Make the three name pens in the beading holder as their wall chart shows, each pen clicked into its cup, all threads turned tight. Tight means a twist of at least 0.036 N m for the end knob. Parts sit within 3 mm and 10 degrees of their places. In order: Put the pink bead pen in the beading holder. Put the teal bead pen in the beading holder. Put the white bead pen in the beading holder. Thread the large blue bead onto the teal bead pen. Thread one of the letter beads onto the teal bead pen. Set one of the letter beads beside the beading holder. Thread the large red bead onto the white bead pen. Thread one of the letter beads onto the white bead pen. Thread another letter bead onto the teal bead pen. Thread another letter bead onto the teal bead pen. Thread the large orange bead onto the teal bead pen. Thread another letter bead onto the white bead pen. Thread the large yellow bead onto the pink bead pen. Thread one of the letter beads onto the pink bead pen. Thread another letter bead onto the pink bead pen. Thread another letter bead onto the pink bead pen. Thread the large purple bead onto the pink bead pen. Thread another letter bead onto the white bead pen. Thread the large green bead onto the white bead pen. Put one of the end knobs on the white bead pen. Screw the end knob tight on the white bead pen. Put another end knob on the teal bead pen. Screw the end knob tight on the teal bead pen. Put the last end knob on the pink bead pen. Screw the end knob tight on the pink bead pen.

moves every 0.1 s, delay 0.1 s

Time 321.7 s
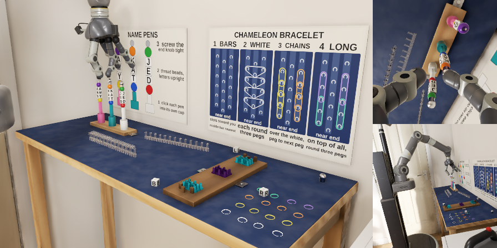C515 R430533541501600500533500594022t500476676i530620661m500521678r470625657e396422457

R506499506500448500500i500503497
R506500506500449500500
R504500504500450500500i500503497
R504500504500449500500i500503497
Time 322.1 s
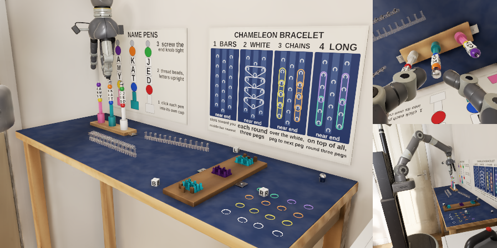C515 R432532543500600500455500589022t500476676i530618663m500521678r470625657e404422457

R504500504500449500500i500503497
R503500503500449500500e510502499
R501500501500449500500
R499503499500455500500
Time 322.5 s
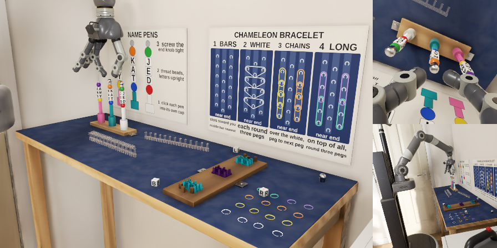C515 R434532544500600500405500530022t500476676i530616665m500521678r470625657e410423457

R500509499500464500500i500506495
R500513500500477500500
R500514500500491500500
R500510500i500505496
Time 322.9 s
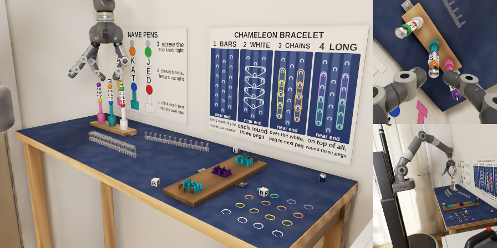C515 R433537544500600500401500483022t500476676i530618663m500521678r470625657e414425457

Ri500505496
Ri500505496
Ri500504496
Rt500501500m500499500
R501500499t500506500m500495500
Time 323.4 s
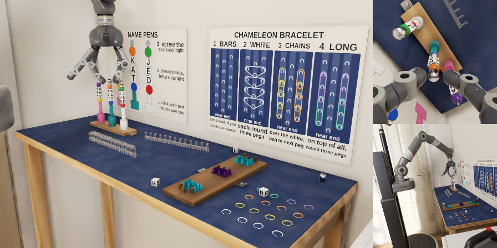C515 R433538544500600500401500484022t500476676i530623659m500521678r470625657e414425457

R501501499
Rt500506500m500495500
R500501500500500501500t500501500m500495500
Rt500502499m500498499
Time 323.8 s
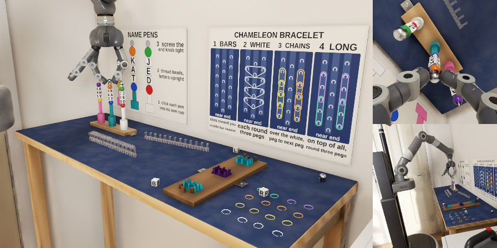C515 R434539544500600500401500484013t500481676i530621661m500517678r470625657e414425457

Rt500505498i500503498m500493497r500498501
R500500500500508500500t500509497i500499501m500488495r500494505
R500500500500521500500t500511496i500494505m500486494r500493506
R500500500500534500500t500510496i500492506r500492506
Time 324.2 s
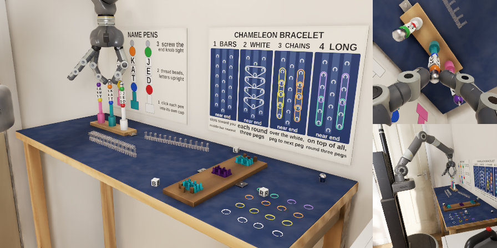C515 R434539544499600500401499489011t500482676i530622660m500516678r470622659e414426457

R500500500500545500500i500491507m500486494r500492506
R500500500500551500500i500493505r500492506
R500500500500552500500i500492505r500492505
R500499500500552500500i500495504r500492505
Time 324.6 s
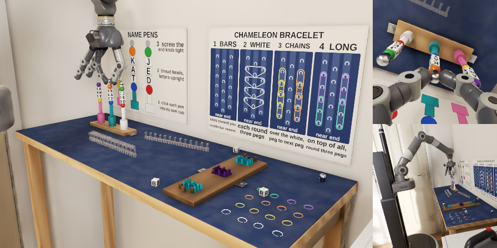C515 R434539544499600500414499551010t500483676i530612667m500515678r470613666e410425459

R500499500500553499500i500495503r500492505e482501506
R501500500500553499500i500495503r500492505
R501500500500552500500i500497502r500492504
R501499500500552500500i500497502r500495502
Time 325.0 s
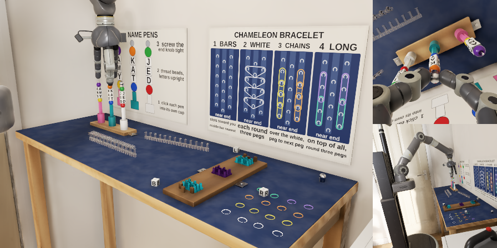C515 R434539544501600501478500598010t500483676i530605672m500515678r470603672e403425461

R501499500500552500500
R501500500500552500500i500499500r500496501
R501500499500554500500
R501500499500555500500
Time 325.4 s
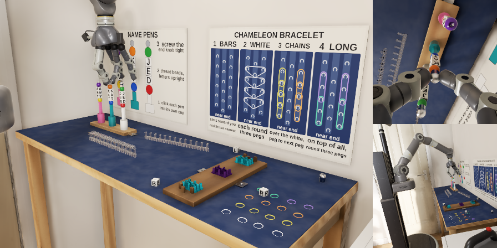C515 R434539544500600500556500583010t500482676i530602674m500515678r470597675e397427463

R501500499500555500500i500497501e481505508
R501499499500555500500
R500500499500555500500i500496502
R501500499500554500500i500495502
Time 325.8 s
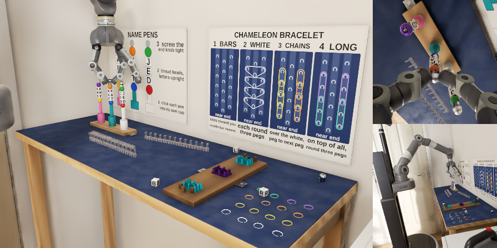C515 R434539544500600500599500512010t500482676i530600674m500515678r470594676e389429466

R500499499500555500500
R500499499500555500500
R500500498500555500500
R500500499500554500500
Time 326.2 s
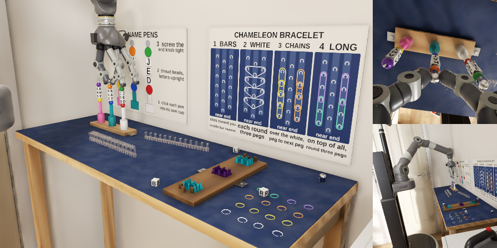C515 R434539544500600500574500433010t500482676i530595676m500515678r470594676e382432469

R500499499499554500500e479516510
R499499499499555500500
R499500499500555500500
R500499499500555500500
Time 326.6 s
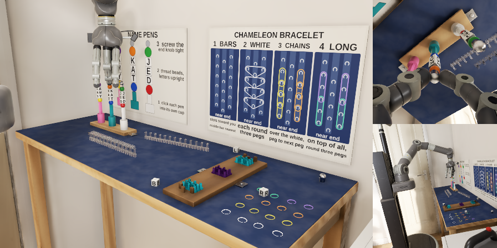C515 R434539544499600500498500400010t500482676i530595676m500515677r470594676e373439473

R500499500500555500500
R499500500499552500500
R499499499499543500500
R500499500500531500500e486519507
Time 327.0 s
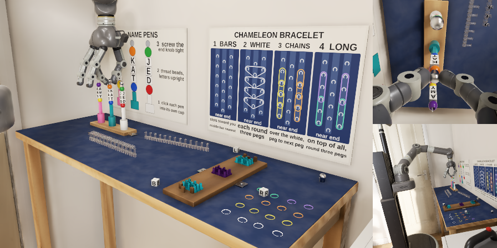C515 R434539544499600500425499434010t500482676i530595676m500515677r470594676e365447477

R500499500500516500500
hold
hold
hold
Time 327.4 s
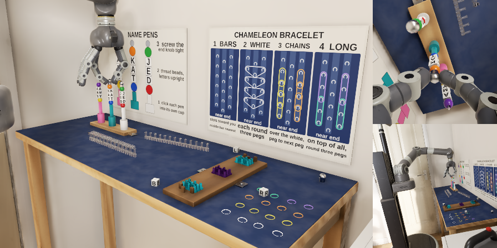C515 R434539544499600500409499459010t500482676i530595676m500515677r470594676e362452479

hold
hold
hold
hold
Rt500507498m500490497e497504501
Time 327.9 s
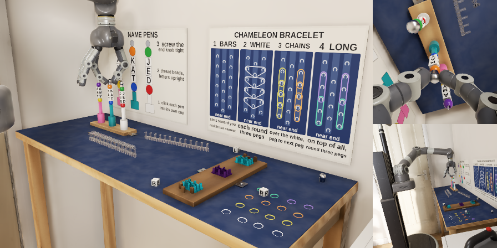C515 R434539544499600500409499459010t500482676i530595676m500515677r470594676e362452479

Rt500502499m500497499
Rt500499500m500501500e495507502
R500498499500498500500t500498500m500502500
R500492499500488500500t500497500m500503500
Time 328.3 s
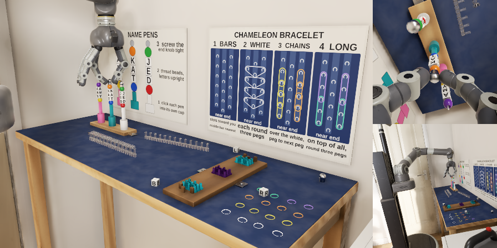C515 R434539544499600500409499458013t500481676i530595676m500517678r470594676e360454480

R500486499500475500500t500497500m500503500
R501485499500461500500t500497500i500504498r500504498
R500489500500452500500i500515492m500502500r500514493
R500494500500450500500i500517491m500502500r500522488
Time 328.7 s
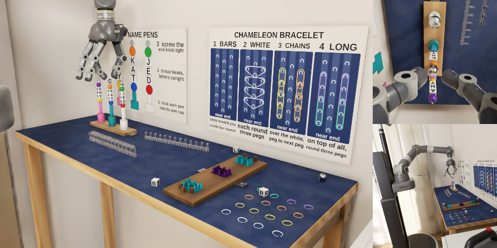C515 R434534543499600500437499422019t500477676i530597675m500520678r470596675e363448477

R501497500500451500500i500516490r500520488
R501499500500451500500i500515489r500514490
R501500500501449500500i500512490r500510492
R500500500501448500500i500509493
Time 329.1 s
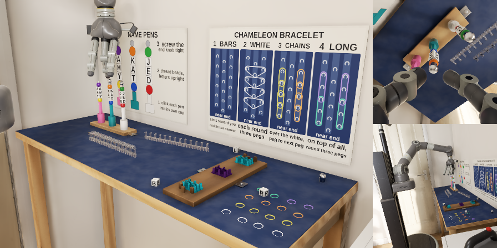C515 R434533544500600499510499400021t500477676i530618663m500521678r470619662e371438472

R500499500500448500500
R498499498500448500500
R496499495500448500500r500501499
R494499493500448500500
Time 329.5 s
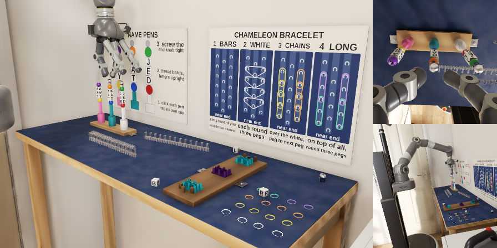C515 R433533543500600500579500439022t500477676i530624657m500521678r470624658e379431468

R493500493500448500500
R495500495500448500500
R498499497500447500500
R499499499500448500500
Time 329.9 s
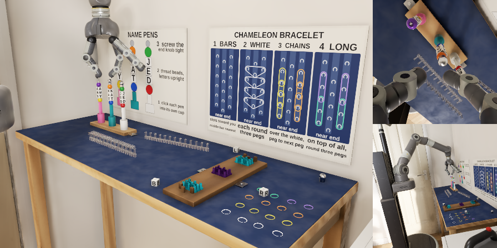C515 R431532541501600500599499516022t500477676i530624657m500521678r470624657e385425462

R499500500499448500500
R500500500499447500500
R500499500500448501500e513497495
R500499500500448501500
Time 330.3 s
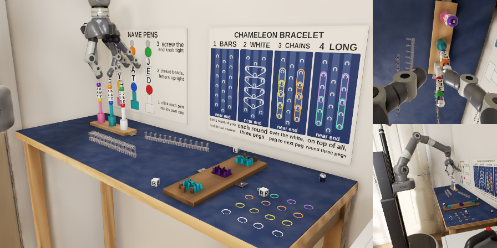C515 R431532541501600500556500583022t500477676i530624657m500521678r470624657e392422459

R500500500500448500500
R502500503500449500500
R505500505500450500500
R507500507500450500500
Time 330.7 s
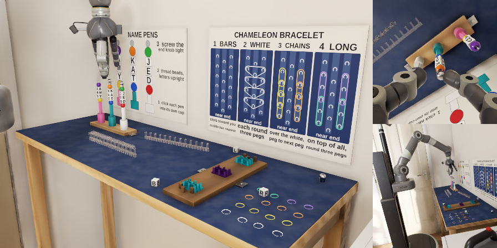C515 R431532541500600500479500598022t500477676i530624657m500521678r470624657e398422457

R507500507500450500500
R505500505500450500500
R502500501500449500500e511501499
R500503500500454500500
